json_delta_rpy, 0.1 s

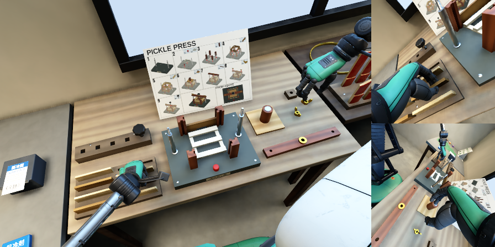R 494 -296 197, 0 0 -100, -4 100 0, 43, tips 15 18 125, 24 76 126, 6 76 126, -10 40 66, -22 39 60. L 423 322 43, -1 0 -100, -100 -1 1, 4, tips 15 -37 124, 24 -56 126, 6 -56 125, -10 -40 63, -21 -39 57. Base. Camera 70 183 796, 59 -6 -81, -24 -97 -10

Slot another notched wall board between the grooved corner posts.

{"left": {"position": {"x": 0.0, "y": 0.0, "z": 9.0}, "grip": 0.00, "ring": {"ring_x": 0.0, "ring_y": 0.0, "ring_z": -0.9}, "little": {"little_x": 0.0, "little_y": -1.0, "little_z": -0.8}}}
